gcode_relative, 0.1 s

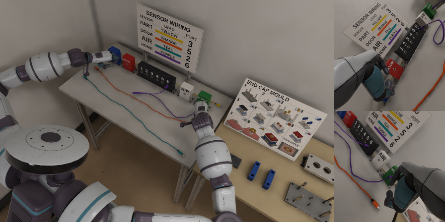R 839 -251 76, 33 -2 -94, 82 50 28, 8, tips 24 38 134, 27 79 136, 9 54 93. L 829 400 98, 50 6 -86, -77 49 -41, 8, tips 24 -38 133, 26 -78 135, 9 -54 93. Base. Camera 52 -507 1183, 51 31 -80, 57 -82 5

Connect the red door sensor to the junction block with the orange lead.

T1 G91 G1 X-3.2 Y-1.8 Z-2.6 A-0.6 B-0.8 C-3.0 S8.2
T2 G91 G1 X-4.5 Y22.0 Z-6.0 A-0.3 B1.0 C3.3 S8.5
